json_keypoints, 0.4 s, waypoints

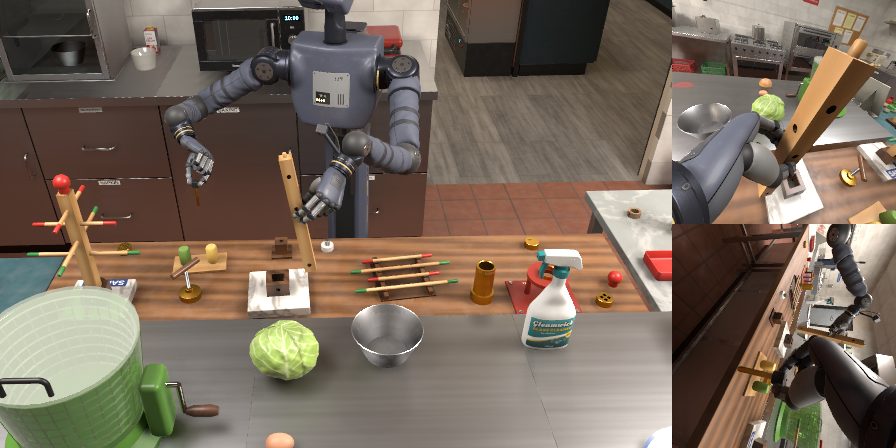R 511 -327 149, 77 0 -64, 0 100 0, 7, tips 15 31 124, 16 62 125, 7 45 63, -10 43 56, -22 42 50. L 763 77 263, 25 -69 -68, -95 -31 -3, 24, tips 14 -28 124, 24 -67 125, 6 -67 125, -10 -42 56, -22 -41 51. Base. Camera 1991 480 1127, -79 -20 -57, -23 97 -2
{"right": {"points": [419.3, -327.1, 226.6, 511.1, -341.1, 149.4, 511.1, -313.8, 149.3], "thumb": [15.0, 30.8, 124.2], "index": [15.6, 61.5, 125.1], "middle": [6.5, 44.8, 62.7], "ring": [-10.0, 43.3, 55.6], "little": [-21.8, 41.9, 50.4]}, "left": {"points": [732.5, 160.2, 344.4, 741.8, 70.5, 262.3, 783.3, 84.2, 263.7], "thumb": [14.5, -27.9, 124.0], "index": [23.5, -66.5, 125.0], "middle": [6.1, -66.8, 125.0], "ring": [-9.7, -42.1, 56.2], "little": [-21.9, -41.5, 50.8]}, "base": [0.0, 0.0, 0.000]}

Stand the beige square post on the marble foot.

{"right": {"points": [419.0, -327.1, 227.2, 510.8, -337.5, 150.0, 510.8, -317.5, 149.9], "thumb": [17.0, 47.5, 119.1], "index": [17.5, 46.1, 120.0], "ring": [-10.1, 43.5, 55.4], "little": [-21.4, 41.9, 50.4]}, "left": {"points": [762.6, 116.4, 332.6, 779.8, 18.7, 263.6, 807.3, 27.7, 263.7], "thumb": [19.1, -61.6, 110.1], "index": [21.3, -48.6, 119.1], "middle": [5.4, -49.7, 117.9], "ring": [-9.8, -41.9, 56.4], "little": [-21.6, -41.5, 50.8]}}
